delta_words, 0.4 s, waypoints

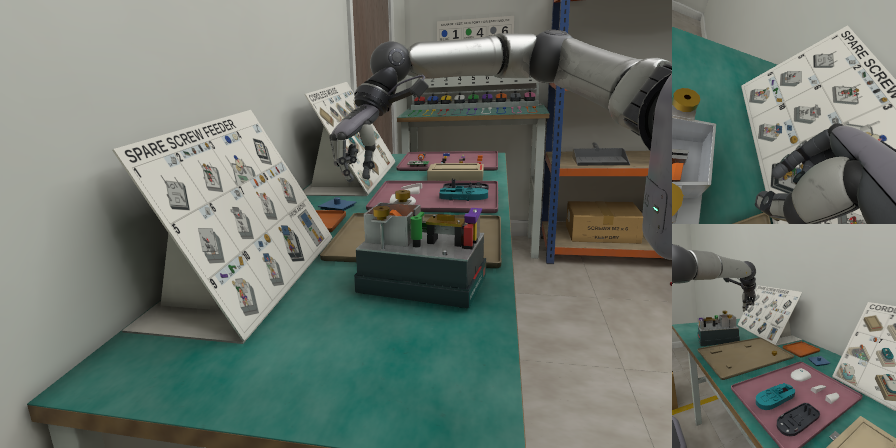R 24 202 906, 8 99 -15, -91 1 -42, 8, tips 13 25 105, 13 54 105, 5 37 62, -8 34 55. Base. Camera 369, -2 30 95, 100 6 0

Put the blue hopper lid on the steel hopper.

R left 119 down 20 away 90 tipaway 9 cw 27 tipleft 3t501500500i500500500m500500500r500500500 B500499500
